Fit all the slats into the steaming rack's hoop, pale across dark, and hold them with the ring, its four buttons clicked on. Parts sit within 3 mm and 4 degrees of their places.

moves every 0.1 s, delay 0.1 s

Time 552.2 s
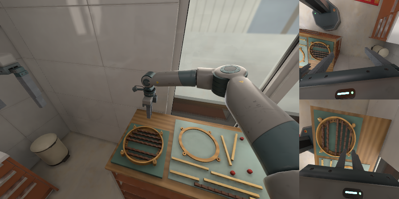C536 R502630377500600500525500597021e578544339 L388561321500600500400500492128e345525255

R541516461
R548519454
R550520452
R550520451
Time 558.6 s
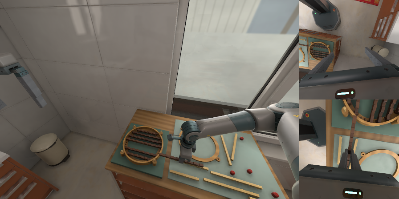C536 R541663326500600499526500597012e622570321 L388561321500600500400500492128e344525255

R433496533
R432497530
R431497529e431503529
R431497528
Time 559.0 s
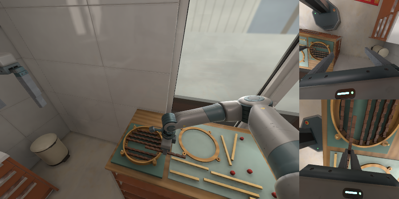C536 R519663336501600499526501597012e601571332 L388561321500600500400500492128e344525255

R431497528
R433499527
R437502526
R452509519
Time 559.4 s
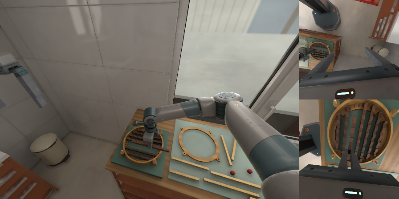C536 R498663345501600499526501597012e579572338 L388561321500600500400500492128e345525255

R469514512
R486512505
R496507502
hold
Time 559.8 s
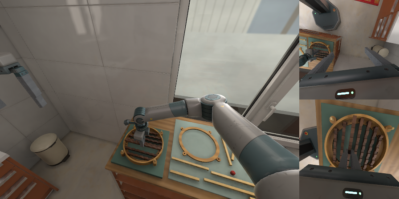C536 R489667348500600500526500597012e571575338 L389561321500600500400500492128e345525255

hold
hold
hold
hold
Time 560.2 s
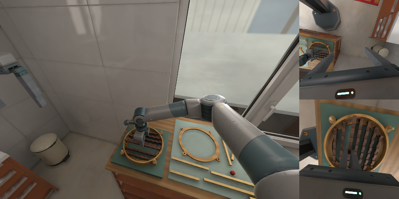C536 R489667349500600500526500597012e571576338 L388561321500600500400500492128e345525255

hold
hold
R502498499
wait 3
R501500499
R501501499500499500500
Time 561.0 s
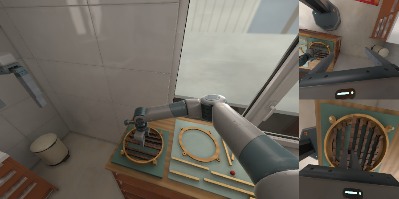C536 R490667349500600500526500597012e571575338 L388561321500600500400500492128e345525255

R501503498
R501504498
R501505498
R501506498
